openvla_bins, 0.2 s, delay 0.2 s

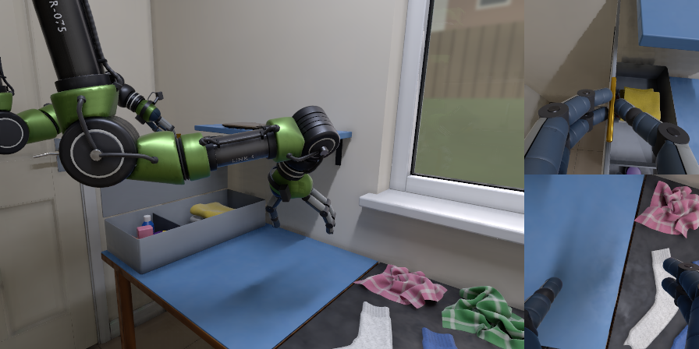R 89 109 729, 28 81 52, 90 -3 -43, 109, tips 0 -64 145, 12 63 147, -12 63 146. L -316 -139 1134, 47 55 69, 74 17 -65, 1, tips 0 10 145, 12 -8 147, -12 -9 147. Base. Camera 467, 1 -98 -22

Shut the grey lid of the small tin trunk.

128 128 128 128 128 128 222 128 128 128 128 128 128 128 128 128 140 134 118 139 127 141 0 128 128 128 128 128 128 128 128 128 128 128 128
